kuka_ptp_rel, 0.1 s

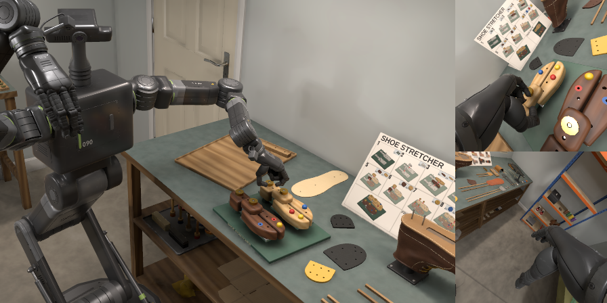R joints 128 48 -64 82 -94 115 -147, 422 -305 578, 0 0 -100, 100 0 0, 96, tips 15 -12 123, 21 106 124, 4 106 125, -13 107 122, -28 104 102. L joints 71 70 -76 113 44 -88 92, 465 406 130, 1 1 -100, -66 -75 -1, 13, tips 17 -27 107, 17 -67 108, 7 -44 74, -10 -40 66, -21 -39 59. Torso joints 302. Base. Camera 1285 -775 1022, -58 67 -47, 73 68 6

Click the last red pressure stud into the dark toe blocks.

L: PTP_REL {A1 -1.29, A2 4.35, A3 0.33, A4 2.35, A5 0.76, A6 0.24, A7 2.37}
L: GRIP(13.2)
